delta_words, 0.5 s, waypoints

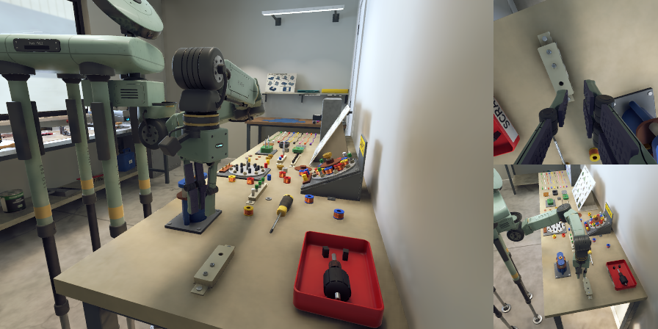R -80 211 482, 0 100 1, -80 -1 60, 20. Base. Camera 331, 0 26 97, 100 -1 0

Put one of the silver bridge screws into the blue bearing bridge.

R right 15 down 64 near 48 tipnear 1 cw 6 B500500500
